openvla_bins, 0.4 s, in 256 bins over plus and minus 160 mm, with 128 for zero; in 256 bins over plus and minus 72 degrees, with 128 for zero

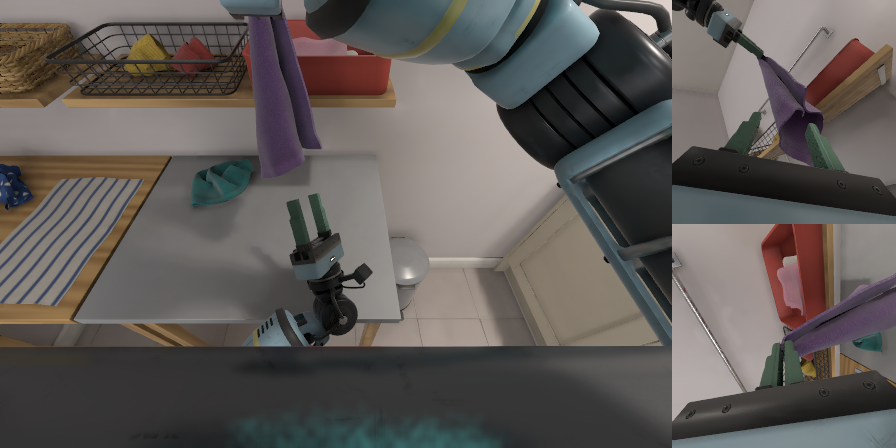R -82 -281 292, -9 -45 89, 0 89 46, 4. L -54 -36 459, -25 -96 -15, 39 -24 89, 63. Base. Head 0 52. Camera 581, 0 -62 -79

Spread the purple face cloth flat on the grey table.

128 128 128 128 128 128 0 143 107 127 131 156 122 134 128 128 128 128 128
